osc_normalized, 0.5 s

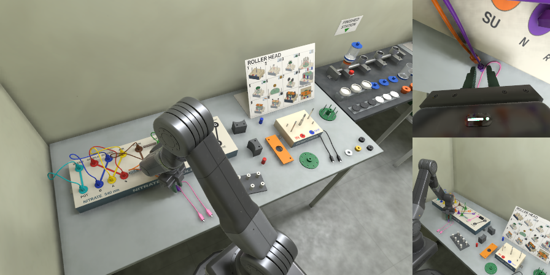R 482 30 29, -18 -6 -98, 33 -94 0, 24. Base. Camera 58 265 1009, 45 -40 -80, -61 -79 5

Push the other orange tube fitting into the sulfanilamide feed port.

[0.014, 0.008, -0.023, 0.000, 0.000, 0.000, 1.00, 0.000, 0.000, 0.000]
